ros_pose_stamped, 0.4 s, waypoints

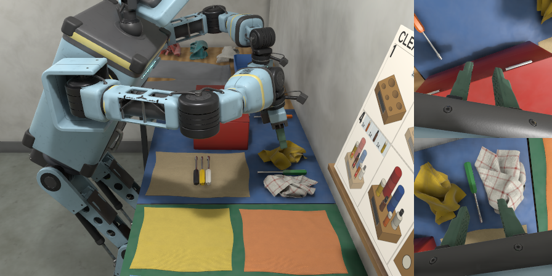R 602 -81 145, 26 3 -97, 14 -99 1, 44. L 518 222 172, 0 -1 -100, -45 -89 1, 31. Base. Camera 529 -1213 769, -12 87 -48, 99 14 0
right_pose: {position: {x: 0.6015, y: -0.0810, z: 0.1455}, orientation: {x: -0.989, y: -0.073, z: -0.131, w: 0.004}}
right_gripper: {position: 0.0440}
left_pose: {position: {x: 0.5185, y: 0.2222, z: 0.1716}, orientation: {x: 0.972, y: -0.233, z: -0.001, w: 0.006}}
left_gripper: {position: 0.0309}
base: {forward: 0.0000, left: 0.0000, turn_left: 0.000}

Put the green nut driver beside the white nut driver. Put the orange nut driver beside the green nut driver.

right_pose: {position: {x: 0.6174, y: -0.0623, z: 0.1266}, orientation: {x: -0.991, y: -0.072, z: -0.115, w: 0.003}}
right_gripper: {position: 0.0350}
left_pose: {position: {x: 0.5565, y: 0.3080, z: 0.1560}, orientation: {x: 0.998, y: -0.056, z: -0.004, w: 0.004}}
